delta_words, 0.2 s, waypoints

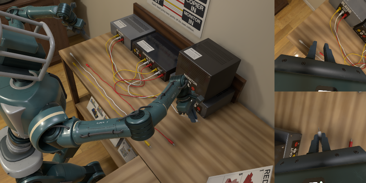R 273 903 672, 43 87 -24, -50 0 -87, 11. L -304 789 1181, 18 86 47, 93 0 -36, 23. Base. Camera 993, 1 73 68, 100 -2 0

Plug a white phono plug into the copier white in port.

R left 39 up 18 away 46 ccw 17 close 11 L right 0 B500500500
